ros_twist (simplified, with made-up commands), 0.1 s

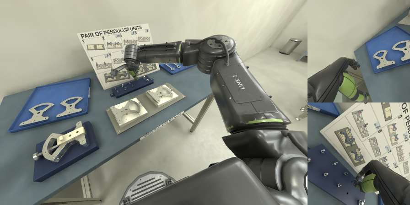R 645 -98 43, 11 -29 -95, 96 27 3, 0, tips 15 39 125, 16 57 125, 7 44 69, -10 41 61, -22 40 55. L 420 481 181, 1 0 -100, -96 -26 0, 80, tips 15 1 124, 24 -95 125, 7 -94 125, -10 -40 66, -22 -39 60. Base. Camera 97 -24 408, 64 -22 -74, -33 -94 0

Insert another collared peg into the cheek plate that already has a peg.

right_twist: {linear: {x: -0.024, y: 0.000, z: 0.062}, angular: {x: 0.00, y: 0.00, z: 0.00}}
right_gripper: {position: 0.001}
right_thumb: {thumb_x: 0.000, thumb_y: 0.000, thumb_z: 0.000}
right_index: {index_x: 0.000, index_y: 0.000, index_z: 0.000}
right_middle: {middle_x: 0.000, middle_y: 0.000, middle_z: 0.000}
right_ring: {ring_x: 0.000, ring_y: 0.000, ring_z: 0.000}
right_little: {little_x: 0.000, little_y: 0.000, little_z: 0.000}
left_twist: {linear: {x: 0.000, y: 0.000, z: 0.000}, angular: {x: 0.00, y: 0.00, z: 0.00}}
left_gripper: {position: 0.080}
left_thumb: {thumb_x: 0.000, thumb_y: 0.000, thumb_z: 0.000}
left_index: {index_x: 0.000, index_y: 0.000, index_z: 0.000}
left_middle: {middle_x: 0.000, middle_y: 0.000, middle_z: 0.000}
left_ring: {ring_x: 0.000, ring_y: 0.000, ring_z: 0.000}
left_little: {little_x: 0.000, little_y: 0.000, little_z: 0.000}
cmd_vel: {linear: {x: 0.000, y: 0.000}, angular: {z: 0.00}}
